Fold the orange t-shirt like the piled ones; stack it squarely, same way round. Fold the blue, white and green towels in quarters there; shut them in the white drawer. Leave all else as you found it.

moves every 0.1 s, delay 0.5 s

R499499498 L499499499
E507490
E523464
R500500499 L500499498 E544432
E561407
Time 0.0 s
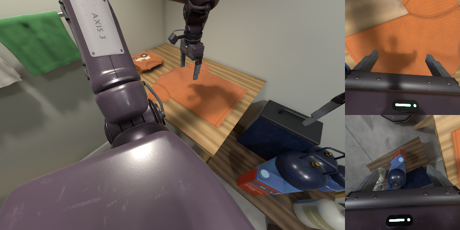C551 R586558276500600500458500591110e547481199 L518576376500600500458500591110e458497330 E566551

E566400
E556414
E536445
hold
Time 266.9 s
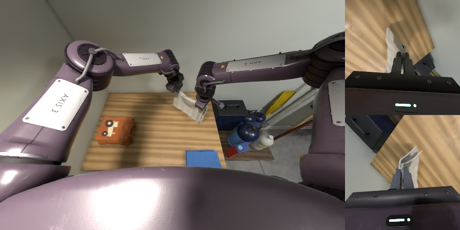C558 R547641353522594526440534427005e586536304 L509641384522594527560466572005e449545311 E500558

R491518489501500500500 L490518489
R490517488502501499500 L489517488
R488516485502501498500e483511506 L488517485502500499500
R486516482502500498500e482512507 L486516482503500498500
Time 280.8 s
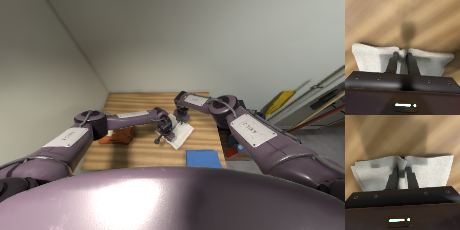C558 R514698355498600498578500438016e545582304 L490697324502600503422500563020e427593296 E500558

R501499499 L500500500
hold
R501500498
L500500499
hold
R501500498500500500493 L500501499500500500494
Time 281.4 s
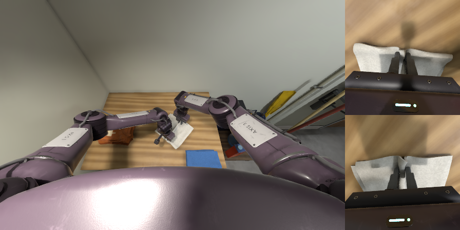C558 R515697355498600497578500438014e545582304 L490697324503600503422500562012e427593296 E500558

R501501498500500500493 L500502499500500500494
R501502498501500500493 L500502499500500500494
hold
hold
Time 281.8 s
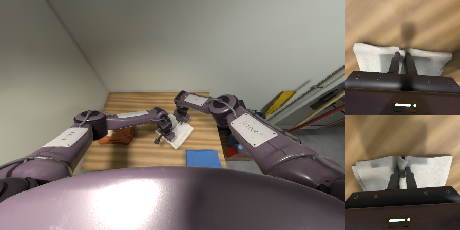C558 R514697355498600497578500438013e545582304 L490697324503600503422500562012e427593296 E500558

R501501498500500500495 L500502499500500500495
R501501498500500500495 L500502499500500500495
R502501498500500500495
hold
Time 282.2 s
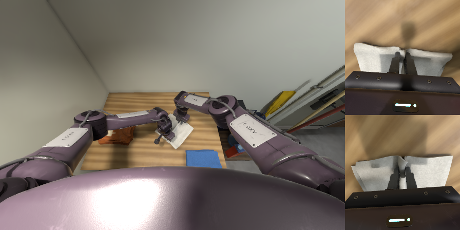C558 R514698355498600498578500438013e545582304 L490697324503600503422500562010e427593296 E500558

hold
R501501498
L500501499
R502495498 L500496499
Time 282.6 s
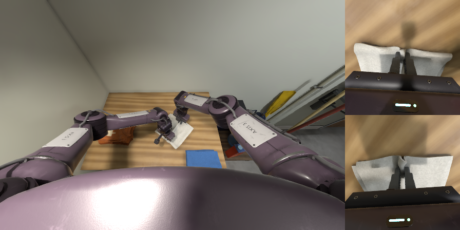C558 R514697355498600498578500438009e545582304 L490697324503600503422500562010e427593296 E500558

R501488498500499500500 L500489499500499501500
R501482498 L500483499
R501478498 L500479499
R502477498 L500477499
R501477498 L500477499
R501475499500501501500 L499476500
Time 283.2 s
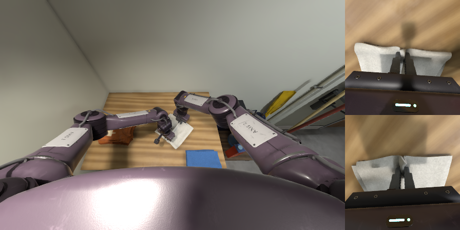C558 R514697355498600498578500438007e546581304 L490697324503600503422501562009e427593296 E500558

R501474500500502501500 L498474502501501501500
R501472501501503501500 L498472504501503501500
R501471500501504501500 L497472505501505502500e499481510
R502472500501506502500 L495473507502506502500e500474514
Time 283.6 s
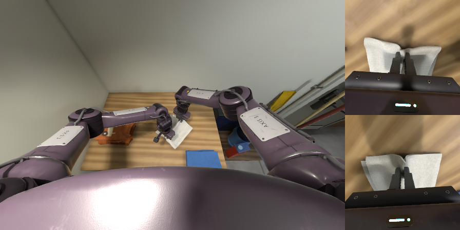C558 R514687354498600498579500439007e554573308 L490687324503600503421500562009e424589297 E500558

R502475501502507502500 L494475507502507502500e500473513
R502480500502508502500 L494479508502508502500e501475511
R502484500502509502500 L494483509502508503500e504476510
R502487501502510502500 L493487510502509503500e503478508
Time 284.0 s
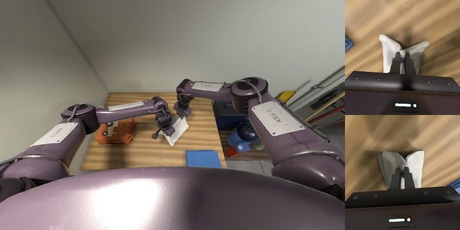C558 R515677355497600499577502436007e560567309 L489677325502600504423499564009e422586298 E500558

R502488501502510502500 L493489511502511502500e500483505
R502490500502512502500 L493490513502512502500e498487503
R503490499502513502500 L492490514502513502500
R503491499503514502500 L492491515503514502500
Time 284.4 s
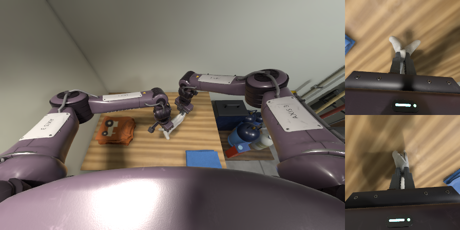C558 R515666356494600501570505429007e568561310 L487666328500600507430495571008e420574303 E500558

R502492499503514501500 L493492516503515501500
R501493498502515501500 L493492517503515501500
R500494499502515501500 L492493517503514501500
R500495499503514501500 L493494517503514501500
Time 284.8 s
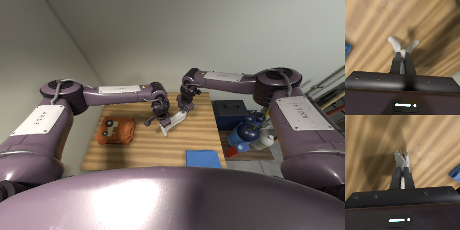C558 R516660357492599506555510417007e575559309 L483660335497599510444490583008e420565306 E500558

R500494499503514501500 L494494518502515501500
R500494498502514501500e500500500 L495495517502514501500
R499495498502514500500e497499501 L495495516503513500500
R498496498503513500500e496502501 L495495515503513500500
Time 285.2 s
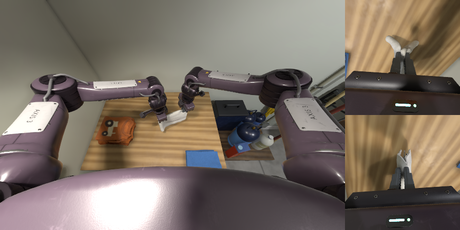C558 R517657357492599512536514408007e578560308 L480657343498599515464485592008e417561306 E500558

R497495498502513500500e496501501 L495495515502513500500
R497496498502513500500 L497496515502513500500
R496496499502512500500 L497496515502512500500
R496497498502511500500 L497496514502511500500
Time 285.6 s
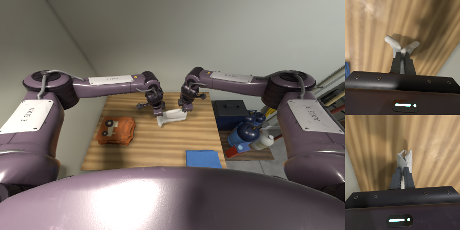C558 R517655356494598517515518403007e579560307 L478655351501598518485482597007e416559305 E500558

R497496499502512500500 L498496514502511500500
R497497498501511500500 L498497513502511500500
R496497498501511499500 L499497512502511500500
R495498498502510499500 L499497511501510500500
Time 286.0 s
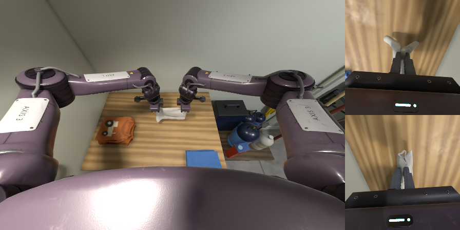C558 R516654356497598521498521402007e579560307 L476654357504598521502479598007e415557305 E500558

R496498499502509500500 L499497511501510500500
R496498499501509500500 L499498510502509500500
R497498499501509500500 L499498509502508500500
R496498499501508500500 L500498508501508500500
